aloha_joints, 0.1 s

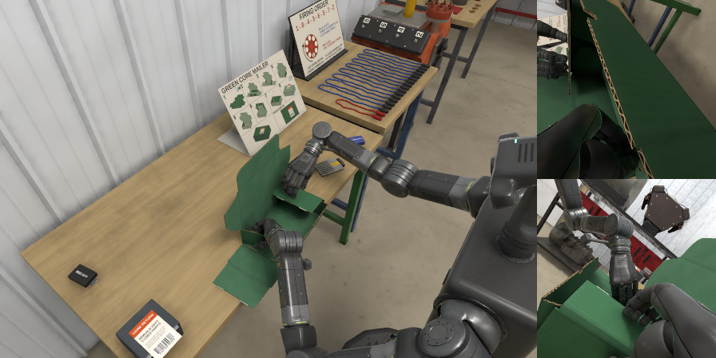R joints 64 14 -16 42 87 -98 -83, 591 -119 886, -4 47 -88, -8 88 47, 55, tips 15 12 125, 20 81 125, 4 82 125, -13 82 121, -27 84 109. L joints 45 22 -44 96 29 -64 -41, 595 89 824, 60 28 -75, -31 95 10, 0, tips 15 -38 124, 21 -51 126, 4 -49 124, -12 -47 120, -27 -48 109. Torso joints 248. Base. Camera 152 605 1796, 43 -56 -71, -79 -61 0
[0.792, 0.393, -0.762, 1.683, 0.514, -1.119, -0.718, 0.00, 0.015, -0.038, 0.124, 0.021, -0.051, 0.126, 0.004, -0.049, 0.124, -0.012, -0.047, 0.120, -0.027, -0.048, 0.109, 1.119, 0.237, -0.278, 0.733, 1.513, -1.713, -1.455, 0.57, 0.015, 0.012, 0.125, 0.020, 0.081, 0.125, 0.004, 0.082, 0.125, -0.013, 0.082, 0.121, -0.027, 0.084, 0.109, 0.248, 0.000, 0.000, 0.000]

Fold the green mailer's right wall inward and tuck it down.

[0.790, 0.393, -0.764, 1.681, 0.514, -1.116, -0.719, 0.00, 0.020, -0.077, 0.101, 0.019, -0.027, 0.114, 0.005, -0.039, 0.118, -0.012, -0.045, 0.119, -0.027, -0.048, 0.108, 1.121, 0.239, -0.330, 0.803, 1.450, -1.698, -1.404, 0.53, 0.015, 0.015, 0.125, 0.021, 0.081, 0.125, 0.004, 0.082, 0.125, -0.013, 0.082, 0.121, -0.027, 0.084, 0.109, 0.248, 0.000, 0.000, 0.000]
